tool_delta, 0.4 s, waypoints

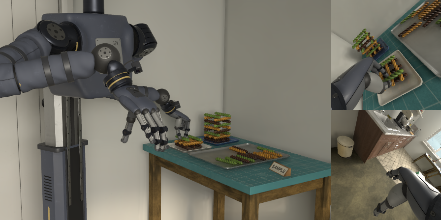R -50 257 1095, 0 100 0, 82 0 -57, 96, tips 15 -12 123, 21 106 124, 4 106 125, -13 107 122, -28 104 102. L 81 482 2156, 0 100 0, -85 0 -53, 2, tips 15 -34 124, 16 -59 126, 7 -45 63, -10 -42 56, -22 -41 51. Base. Camera 541, 0 16 99, 100 0 0

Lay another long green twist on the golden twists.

R500500500 L500500509500500500502t500502500i500499500m500500500r500500500l500500500 B500500500
